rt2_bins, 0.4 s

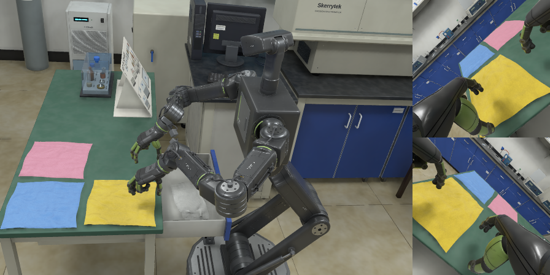R 462 -19 895, -2 0 -100, 99 12 -2, 75, tips 15 2 125, 24 92 125, 6 92 125, -10 40 67, -22 39 60. L 468 182 894, 1 -1 -100, -99 12 -1, 75, tips 15 -2 125, 24 -91 125, 6 -92 125, -10 -41 66, -21 -39 59. Base. Camera 494 1369 1918, -16 -82 -55, -99 13 9

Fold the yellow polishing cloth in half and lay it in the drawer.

0 163 155 132 128 128 127 55 128 128 128 128 128 128 128 128 128 128 128 128 128 128 128 163 153 131 129 130 128 56 128 128 128 128 128 128 128 128 128 128 128 128 128 128 128 128 128 128
